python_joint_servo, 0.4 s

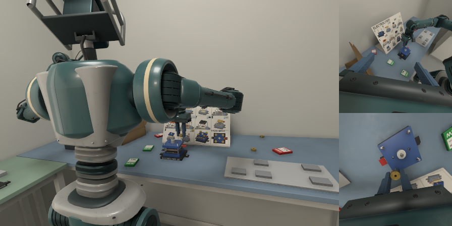R joints 73 35 -79 100 -104 93 -102, 457 -131 110, 0 1 -100, 26 97 1, 25. L joints 35 69 18 133 -65 85 -5, 330 230 428, 48 -67 -56, -85 -51 -12, 110. Torso joints 487. Base. Camera -403 -414 419, 91 36 -20, 35 -93 -8
right.servo_j([1.272, 0.613, -1.386, 1.746, -1.808, 1.615, -1.777])
right.gripper.move(0.025)
left.servo_j([0.608, 1.205, 0.319, 2.317, -1.139, 1.484, -0.080])
left.gripper.move(0.110)
torso.move(0.487)
base.move(0.000, 0.000, 0.000)

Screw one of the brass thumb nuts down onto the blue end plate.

right.servo_j([1.251, 0.611, -1.400, 1.739, -1.830, 1.591, -1.780])
right.gripper.move(0.016)
